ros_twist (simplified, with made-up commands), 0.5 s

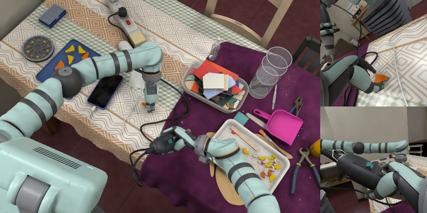R 445 -24 155, -73 49 -48, 48 86 16, 14, tips 7 15 106, 21 47 104, 4 34 92. L 580 123 16, 0 1 -100, 68 74 1, 19, tips 12 -18 105, 13 -61 105, 5 -36 62. Base. Camera 126 -202 1155, 38 23 -90, 63 -77 7

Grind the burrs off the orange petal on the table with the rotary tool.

right_twist: {linear: {x: 0.000, y: 0.000, z: 0.000}, angular: {x: 0.00, y: 0.00, z: 0.00}}
right_gripper: {position: 0.000}
right_thumb: {thumb_x: 0.000, thumb_y: 0.000, thumb_z: 0.000}
right_index: {index_x: 0.000, index_y: 0.000, index_z: 0.000}
right_middle: {middle_x: 0.000, middle_y: 0.000, middle_z: 0.000}
left_twist: {linear: {x: -0.001, y: 0.000, z: 0.025}, angular: {x: 0.00, y: 0.00, z: 0.00}}
left_gripper: {position: 0.019}
left_thumb: {thumb_x: 0.000, thumb_y: 0.000, thumb_z: 0.000}
left_index: {index_x: 0.000, index_y: 0.000, index_z: 0.000}
left_middle: {middle_x: 0.000, middle_y: 0.000, middle_z: 0.000}
cmd_vel: {linear: {x: 0.000, y: 0.000}, angular: {z: 0.000}}
